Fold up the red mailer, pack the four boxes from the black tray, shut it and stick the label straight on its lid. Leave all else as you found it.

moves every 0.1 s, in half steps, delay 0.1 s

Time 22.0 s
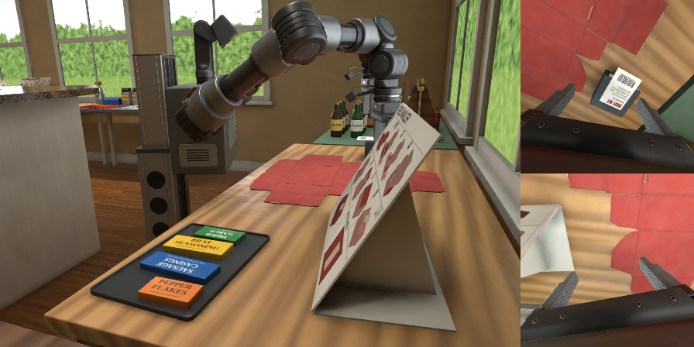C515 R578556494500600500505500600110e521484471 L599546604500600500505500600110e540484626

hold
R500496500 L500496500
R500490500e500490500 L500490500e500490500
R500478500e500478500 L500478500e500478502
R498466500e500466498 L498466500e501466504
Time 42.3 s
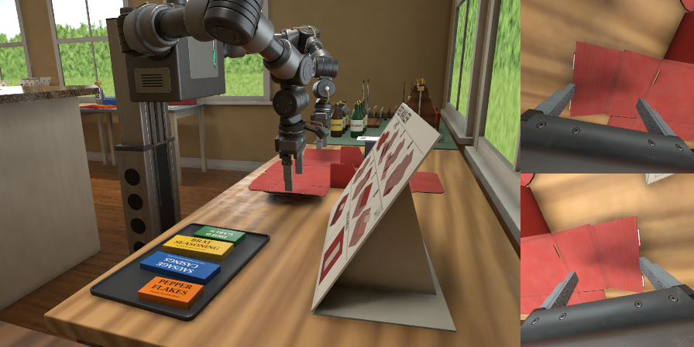C515 R522574505505599514469515406110e489472453 L556574609496599487469486406110e550473670

R518470556510500498500e515492516 L482470444490500504500
R502494514500500500500e507494507 L496494487500500500500
R485514462490500502500 L511514537511500496500
R475522437483500505500 L515524564517500495500
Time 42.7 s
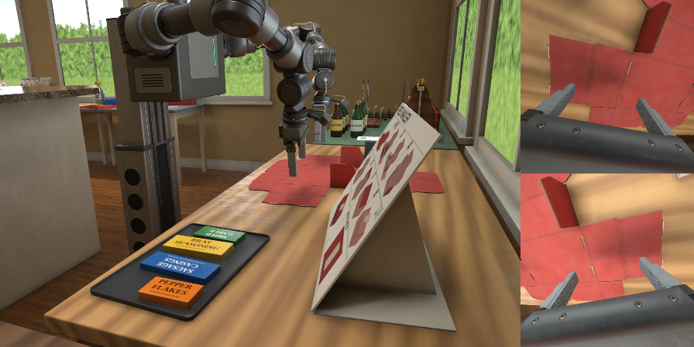C515 R524570511505598517469517406110e490471455 L555570603495598483469483406110e551472668

R467520449481500507500 L502520560517500495500
R445514485487500504500 L466514547513500496500
R420508518492500501486 L427506535510500496485
R405502537496500501500 L401502524e499500504
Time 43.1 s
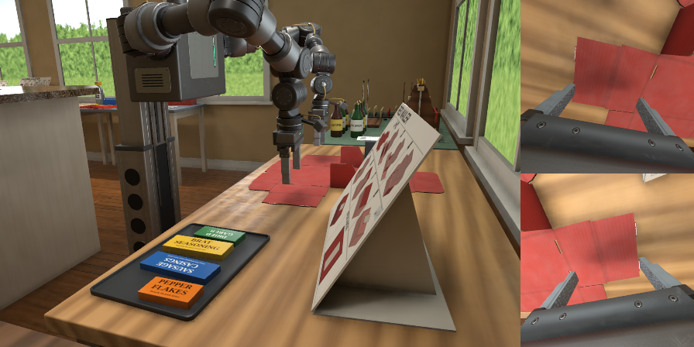C515 R518573503502600507469507405110e489471454 L554573613498600493469493405110e551472670

R406502543498500500469 L395502514502500500467e501504496
R423508556 L401510501e506514479
R445518569500500502488 L410522487500500502489e511530459
R479534579 L436536456
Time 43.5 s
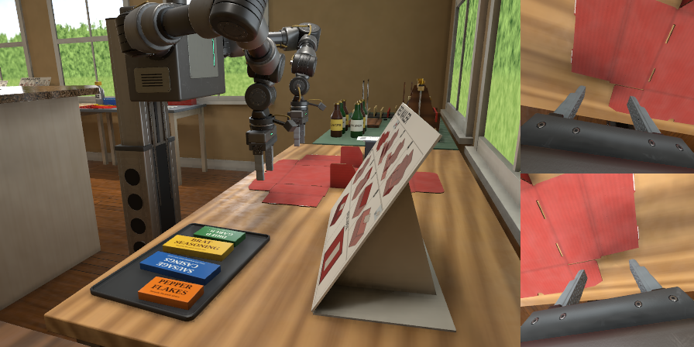C515 R498574514503600505469506405070e494475459 L532574616499600495469495405070e551475667

R506546578 L462544436498500502500
R511536553502500500500e536530553 L482534446
R506514521e514508520
hold
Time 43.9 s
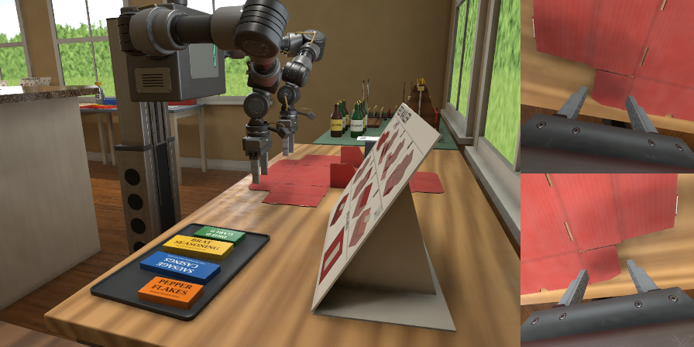C515 R499581526502600506469506405070e502481470 L525582606498600495469494405070e554482655

hold
hold
hold
hold
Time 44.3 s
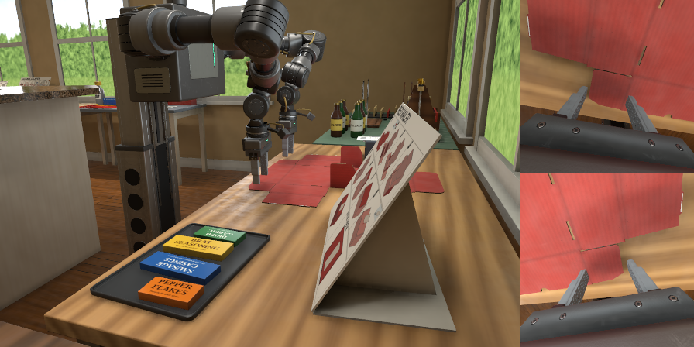C515 R498581526502600506469506405070e502481470 L525581606498600494469494405070e553482656

R502500498 L502500500
hold
hold
hold
